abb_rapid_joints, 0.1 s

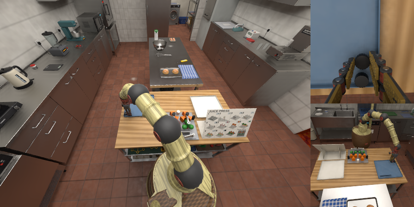R joints -12 47 28 62 0 43 -56, 729 151 855, 1 0 -100, -93 37 -1, 30. Torso joints 306. Base. Camera 51 162 1792, 57 -26 -78, -42 -91 0
MoveAbsJ [-12.2,47.2,27.6,61.6,-0.3,42.9,-55.8], vmax, fine, tool0;
g_MoveTo 30.3;
Set_torso [306.2];
Set_base [0.0,0.0,0.0];

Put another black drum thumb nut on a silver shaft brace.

MoveAbsJ [-12.2,46.9,27.5,61.8,-0.3,43.1,-55.8], vmax, fine, tool0;
g_MoveTo 1.3;
Set_base [0.1,0.2,0.0];
